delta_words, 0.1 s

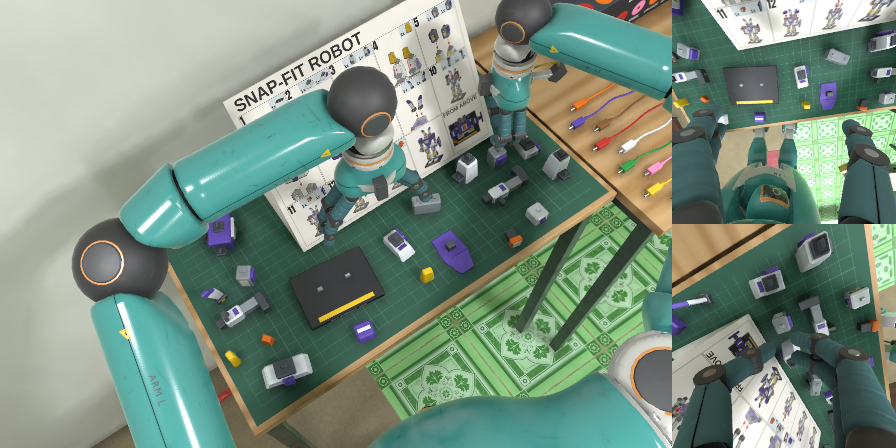R 180 796 591, -1 100 -3, 17 -3 -98, 16, tips 0 -18 141, 12 15 143, -12 15 143. L -28 692 387, 0 100 0, 94 0 34, 126, tips 0 75 145, 12 -74 147, -12 -74 147. Base. Camera 898, -11 88 47, 99 12 0

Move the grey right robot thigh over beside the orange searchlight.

R right 2 down 13 tipright 1 open 23t500490504i500512503m500512503 B500500500
